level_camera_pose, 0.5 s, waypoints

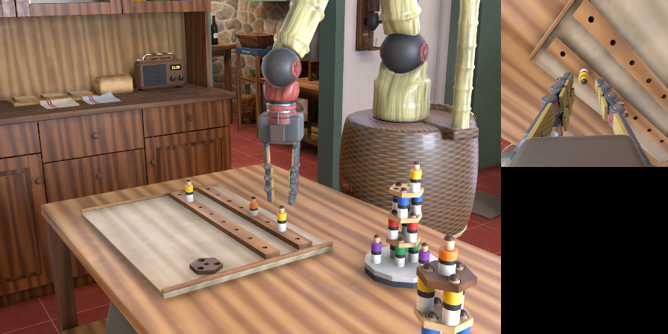R 62 424 1258, 0 100 0, -97 0 23, 34. Base. Camera 537, 0 28 96, 100 2 0
R515606565500600500403500523034 B500500500

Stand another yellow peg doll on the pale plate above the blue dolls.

R515617565500600499403500523000
